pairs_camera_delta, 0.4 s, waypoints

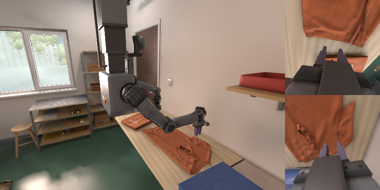R 474 331 1188, 2 96 28, 84 -16 51, 30. L 155 233 1535, 1 96 27, -84 15 -52, 38. Base. Camera 1587, -2 -96 -27

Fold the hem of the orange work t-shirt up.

R: position x=+0 y=+0 z=+0 rotation rx=+0.0 ry=+0.0 rz=+0.1 | L: position x=+0 y=-1 z=+0 rotation rx=+0.0 ry=+0.0 rz=+0.1 | base forward=+91 left=+15 turn_left=+0.0
